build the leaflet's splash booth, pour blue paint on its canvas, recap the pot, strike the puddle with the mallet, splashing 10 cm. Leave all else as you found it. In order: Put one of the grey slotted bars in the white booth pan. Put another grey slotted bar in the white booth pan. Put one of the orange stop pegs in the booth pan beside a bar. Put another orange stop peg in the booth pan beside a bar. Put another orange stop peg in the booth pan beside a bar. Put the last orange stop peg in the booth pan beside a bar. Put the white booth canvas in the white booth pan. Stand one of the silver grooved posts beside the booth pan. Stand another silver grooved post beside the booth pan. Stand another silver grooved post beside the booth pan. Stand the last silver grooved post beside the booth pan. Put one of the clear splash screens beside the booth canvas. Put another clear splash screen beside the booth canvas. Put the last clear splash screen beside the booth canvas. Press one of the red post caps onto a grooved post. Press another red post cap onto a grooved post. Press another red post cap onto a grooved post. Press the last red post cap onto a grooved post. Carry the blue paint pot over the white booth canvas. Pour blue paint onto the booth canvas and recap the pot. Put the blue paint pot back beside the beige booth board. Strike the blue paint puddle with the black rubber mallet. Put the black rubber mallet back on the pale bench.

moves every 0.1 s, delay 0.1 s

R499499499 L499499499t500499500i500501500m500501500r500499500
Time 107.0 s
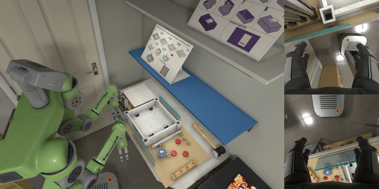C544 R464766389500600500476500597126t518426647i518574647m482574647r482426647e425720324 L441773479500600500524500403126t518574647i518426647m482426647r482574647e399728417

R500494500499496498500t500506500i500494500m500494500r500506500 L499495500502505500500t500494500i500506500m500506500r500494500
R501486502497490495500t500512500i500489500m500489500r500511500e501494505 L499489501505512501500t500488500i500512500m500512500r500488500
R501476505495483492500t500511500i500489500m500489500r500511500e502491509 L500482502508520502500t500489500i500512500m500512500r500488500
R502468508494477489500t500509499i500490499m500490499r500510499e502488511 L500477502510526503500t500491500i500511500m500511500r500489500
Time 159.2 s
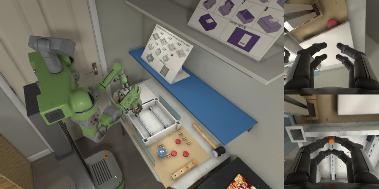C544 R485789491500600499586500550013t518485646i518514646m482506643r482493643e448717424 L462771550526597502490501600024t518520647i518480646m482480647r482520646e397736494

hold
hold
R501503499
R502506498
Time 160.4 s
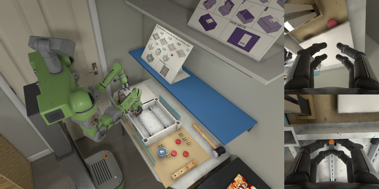C544 R486795491500600500586500550013t518485646i518514646m482506643r482493643e448719425 L462771550526597502490501600024t518520647i518480646m482480647r482520646e397736494

R499499498
hold
Rt500504499i500495499m500499500r500501500
Rt500499500i500499500m500499500r500501500
Ri500501500m500501500r500499500
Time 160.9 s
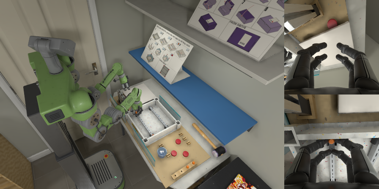C544 R486795491500600500586500550014t518485646i518515646m482507644r482492643e448719424 L462771550526597502490501600024t518520647i518480646m482480647r482520646e397736494

Rt500498500i500501500m500502500r500498500
Rt500498500i500502500m500503500r500497500
Rt500497500i500503500m500503500r500497500
Ri500504500m500504500r500496500
Rt500498500m500508502r500493502
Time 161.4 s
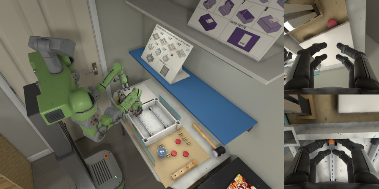C544 R486795491500600500586500550019t518482646i518517647m482509644r482490643e448719424 L462771550526597502490501600024t518520647i518480646m482480647r482520646e397736494

Rm500509502r500492502
Rt500499500m500508502r500493502
R500493499i500501500 L499494499501500497500
R500481499t500499500m500503501r500497501 L499484499502500491500
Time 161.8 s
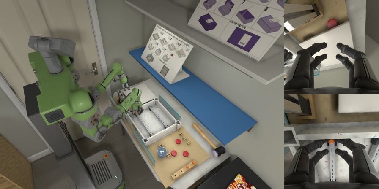C544 R486795491500600500586500550024t518480646i518520647m482518646r482482645e448719424 L462771550526597502490501600024t518520647i518480646m482480647r482520646e397736494

R498471494t500498500i500502500m500503501r500497501 L498473499502500484500
R495467485e495494487 L496463499502500477500
R493470473e490499477 L496461499502500475500
R490478460 L497467499502500479500
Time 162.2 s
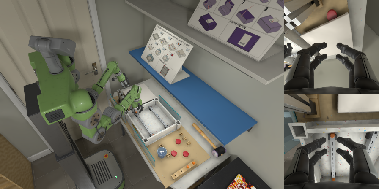C544 R485784489501600500586499550027t518478646i518522647m482521647r482479646e446716421 L462760551547588505490500600024t518520647i518480646m482480647r482520646e391738491

R490485457 L499480498501500487500
R491489463 L500491499
R495493476e492501483
R498498489e498502494 L500500500500500499500
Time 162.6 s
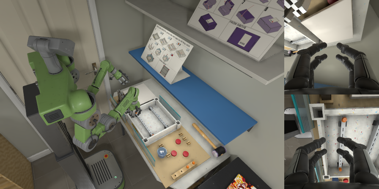C544 R481776473501600501586499551028t518478646i518522647m482522647r482478646e440717407 L461751550564577506490500600024t518520647i518480646m482480647r482520646e387739488

Re501501501
hold
R499499499
hold
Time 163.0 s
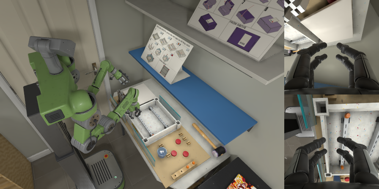C544 R481776471500600500586500550028t518478646i518522647m482522647r482478646e439717405 L461751551564576506490500600024t518520647i518480646m482480647r482520646e387740489

hold
R500500497 L501499497
R500501497
hold
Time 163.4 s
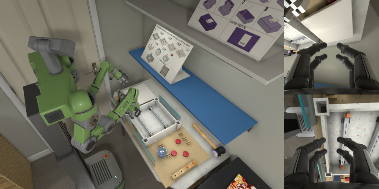C544 R481776470500600500586500550028t518478646i518522647m482522647r482478646e439717405 L461751551564576506490500600024t518520647i518480646m482480647r482520646e387740488

hold
hold
B503500500
B511500500
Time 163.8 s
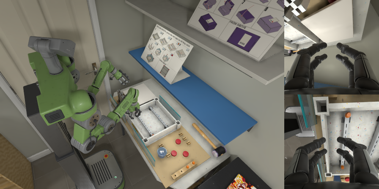C544 R481776470500600500586500550028t518478646i518522647m482522647r482478646e439717405 L462751550564576506490500600024t518520647i518480646m482480647r482520646e387740488

B524500501
L503501500 B536500501
R505502502 L505503502500500501500 B543500501
B545500501
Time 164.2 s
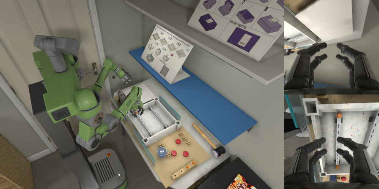C544 R489775475501600500586499551028t518478646i518522647m482522647r482478646e447717410 L470750556565576507490500599024t518520647i518480646m482480647r482520646e394740493

B542500501
B535500500
B523500500
B509500500
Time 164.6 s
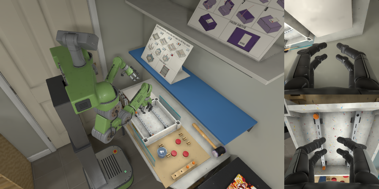C544 R506777485500600500586500551028t518478646i518522647m482522647r482478646e462717419 L487752566564577506490500599024t518520647i518480646m482480647r482520646e410740502

hold
hold
hold
hold
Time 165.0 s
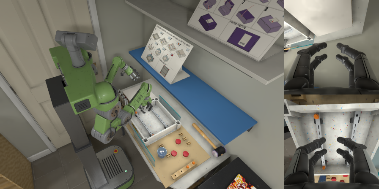C544 R505775484501600500586499551028t518478646i518522647m482522647r482478646e464717419 L485750565564576507490500599024t518520647i518480646m482480647r482520646e411740503

hold
L502500500
hold
hold
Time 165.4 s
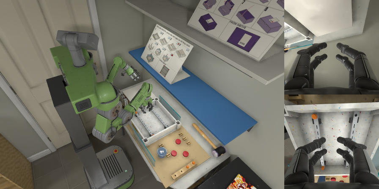C544 R506776485500600500586500551028t518478646i518522647m482522647r482478646e464717420 L487751566564577506490500599024t518520647i518480646m482480647r482520646e412740503

hold
R506492489500502500500e501502496
R515484478500504500500e501506492 Le501500502
R522479468499506499500e502507489 Le501499501
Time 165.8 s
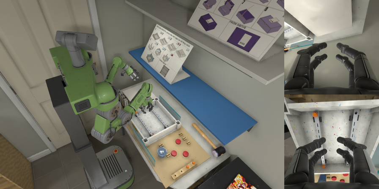C544 R507774482500600500587500549028t518478646i518522647m482522647r482478646e464718419 L486751565564576507490500599024t518520647i518480646m482480647r482520646e411740503

R526477461499506499500e503504488 Le500498500
R529478457499507499500e504503489 Le500498499
R530481456499508499500e505499491
R530488454498507499500e505498491
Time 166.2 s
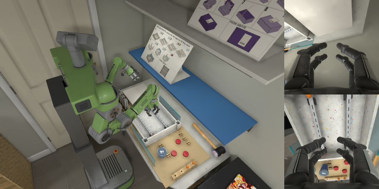C544 R519765466502600500591498540028t518478646i518522647m482522647r482478646e465720414 L486751565564577506490500599024t518520647i518480646m482480647r482520646e411739503

R530494453498507499500e505500490
R529500452498507499500
R528504451499508499500
R528507451499508499500
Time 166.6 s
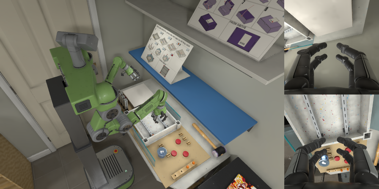C544 R532763447502600498595498531028t518478646i518522647m482522647r482478646e466720409 L486751565564576506490500599024t518520647i518480646m482480647r482520646e411739503

R527508451500508499500
R526511451500508499500
R526512451501508499500
R527514452501508500500
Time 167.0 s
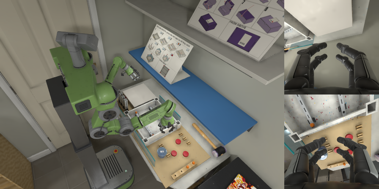C544 R543767426502600499598498519028t518478646i518522647m482522647r482478646e469722405 L486751565564576507490500599024t518520647i518480646m482480647r482520646e411739503

R527514452500508500500
R527515452500508500500
R526515453500508499500
R526516453500508499500
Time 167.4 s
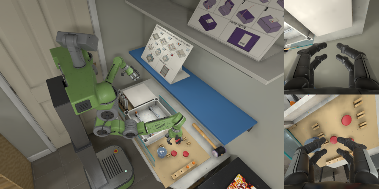C544 R555773406501600500600499507028t518478646i518522647m482522647r482478646e477724401 L486751565564576507490500599024t518520647i518480646m482480647r482520646e411739503

R527516453500508499500
R527517454499507500500
R526518454499506500500
R526519455499505499500
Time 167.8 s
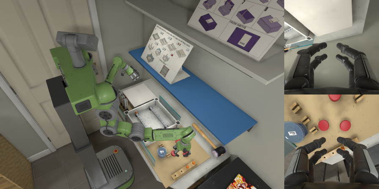C544 R566781386500600500600500496028t518478646i518522647m482522647r482478646e488725395 L486751565564576507490500599024t518520647i518480646m482480647r482520646e411739503

R526520457499504499500
R522518463499503499500
R516513471499502499500
R508507484
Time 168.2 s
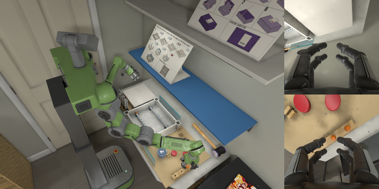C544 R577789369499600500600501491028t518478646i518522647m482522647r482478646e501722388 L486751565564577507490500599024t518520647i518480646m482480647r482520646e411739503

hold
hold
R499498501
hold
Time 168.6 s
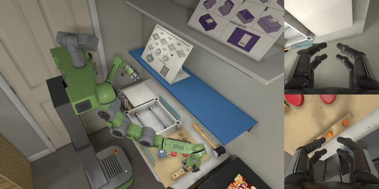C544 R578790367500600500600500491028t518478646i518522647m482522647r482478646e503722386 L486751565564577507490500599024t518520647i518480646m482480647r482520646e411739503

hold
R500500501
hold
R499499501
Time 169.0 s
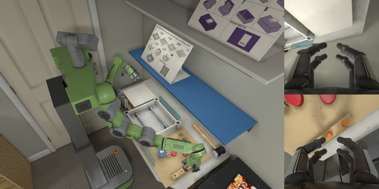C544 R578791367500600500600500491028t518478646i518522647m482522647r482478646e503722386 L486751565564577507490500599024t518520647i518480646m482480647r482520646e411739503

hold
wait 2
R497506502501501499500
R495513504
R495517503
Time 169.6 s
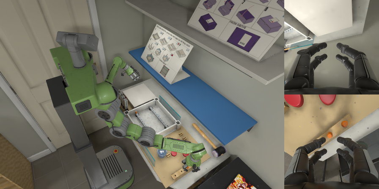C544 R578791368500600500599500490028t518478646i518522647m482522647r482478646e503722386 L486751565564577507490500599024t518520647i518480646m482480647r482520646e411739503

R498515502
R499509501
hold
hold
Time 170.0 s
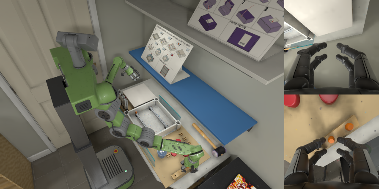C544 R577798369500600500599500490028t518478646i518522647m482522647r482478646e502725386 L486751565564577507490500599024t518520647i518480646m482480647r482520646e411739503

Rt500502500i500497500m500497500r500503500
R499499500t500508500i500491500m500491500r500508500
Rt500504500i500497500m500497500r500502500
Rt500504499i500493498m500493498r500507498
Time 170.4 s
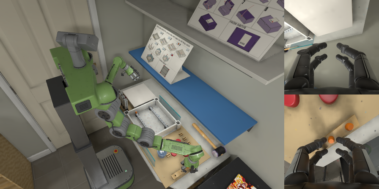C544 R577798369501600500599499490019t518482646i518518647m482517647r482482647e502725386 L486751565564577507490500599024t518520647i518480646m482480647r482520646e411739503

Rt500501500i500498500m500497500r500502500
Rt500504500i500495500m500495500r500504500
Rt500499501i500501501r500503501
Rt500501500i500498500m500499500r500501500
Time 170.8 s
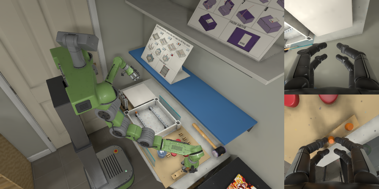C544 R577798369501600500599499490015t518484647i518515647m482513647r482486646e502725386 L486751565564577507490500599024t518520647i518480646m482480647r482520646e411739503

Rt500504498i500493497m500495498r500504498
Rt500508497i500488495m500491496r500509496
Ri500488495m500491496r500509496
Rt500508497m500493497r500507497
hold
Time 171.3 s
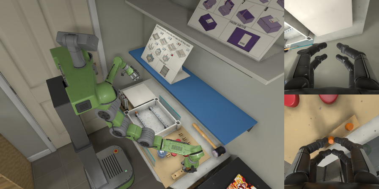C544 R577798369501600500599499490013t518485646i518514646m482506644r482493644e502725386 L486751565564577507490500599024t518520647i518480646m482480647r482520646e411739503

Rt500508497i500489496
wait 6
R498486501e499501501 Le500499501
R497473503500498500500
R492465514500494500500
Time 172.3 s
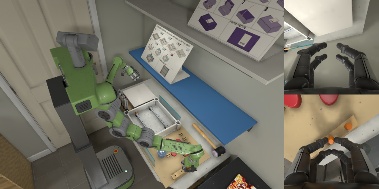C544 R577794369501600500599499490013t518485646i518514646m482506644r482493644e502725386 L486751565564577507490500599024t518520647i518480646m482480647r482520646e411739503

R486464526500491500500
R481471537500491500500
R478479545500492500500
R477486548500493500500
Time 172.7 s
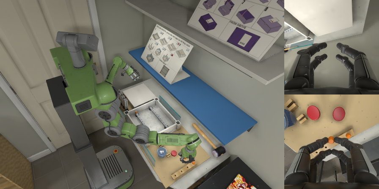C544 R571782381502600500600498502013t518485646i518514646m482506644r482493644e495724391 L486751565564577507490500599024t518520647i518480646m482480647r482520646e411739503

R477489548501494500500
R476491549501495500500
R476493549501495499500
R475494549502495499500
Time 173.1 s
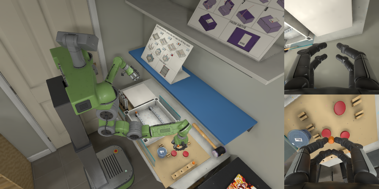C544 R561777401503600500599497510013t518485646i518514646m482506644r482493644e484725399 L486751565564577507490500599024t518520647i518480646m482480647r482520646e411739503

R475495548502495500500
R475497548502494500500
R474498548503493499500
R473499548503493499500
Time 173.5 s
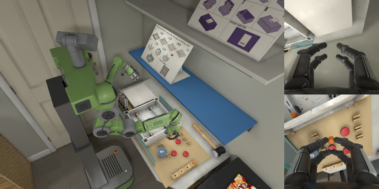C544 R551776422505600502598495518013t518485646i518514646m482506644r482493644e475726404 L486751565564577507490500599024t518520647i518480646m482480647r482520646e411739503

R473500548503493500500
R473502547502492500500
R473503547502493500500
R473505547501494501500
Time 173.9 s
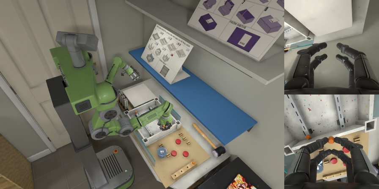C544 R540776442506600505596493528013t518485646i518514646m482506644r482493644e468726406 L486751565564577507490500599024t518520647i518480646m482480647r482520646e411739503

R473505546500494501500
R473505546500494501500
R472506546500495502500
R472506546499495502500
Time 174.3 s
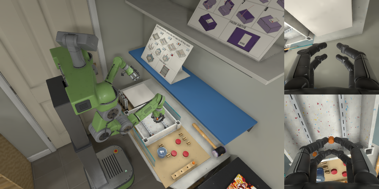C544 R529778462504600504593494536013t518485646i518514646m482506644r482493644e466725411 L486751565564577507490500599024t518520647i518480646m482480647r482520646e411739503

R472505546499495502500
R473504546499495502500
R473504546499495501500
R472503545499495501500
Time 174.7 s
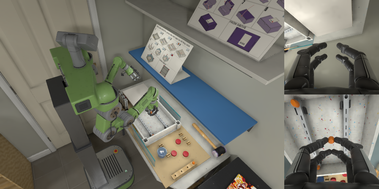C544 R517781482502600501590498543013t518485646i518514646m482506644r482493644e468724420 L486751565564577507490500599024t518520647i518480646m482480647r482520646e411739503

R473502544499495501500
R482504540500495501500
R493506535501496501500
R508509525
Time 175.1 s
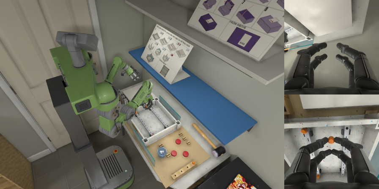C544 R508783501500600499587500550013t518485646i518514646m482506644r482493644e469721432 L486751565564577507490500599024t518520647i518480646m482480647r482520646e411739503

R520511517
R525512513
R523510510
R514505505501500499500
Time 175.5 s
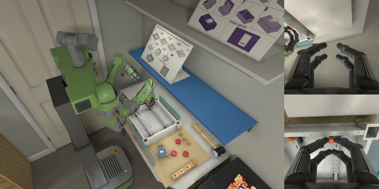C544 R515788509500600499586501550013t518485646i518514646m482506644r482493644e476719442 L486751565564577507490500599024t518520647i518480646m482480647r482520646e411739503

hold
hold
R500499498
R500500498
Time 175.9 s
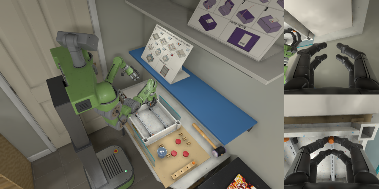C544 R518789510500600500586500550013t518485646i518514646m482506644r482493644e478718444 L486751565564576507490500599024t518520647i518480646m482480647r482520646e411739503

R501503498
R501506498
R501506498
R500505499
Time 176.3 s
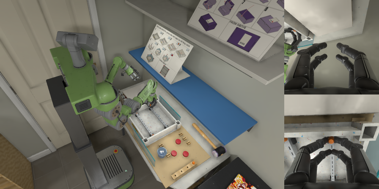C544 R518791510500600500586500550013t518485646i518514646m482506644r482493644e478719444 L486751565564576507490500599024t518520647i518480646m482480647r482520646e411739503

R500505499
R500506498
R500506498
R500505499
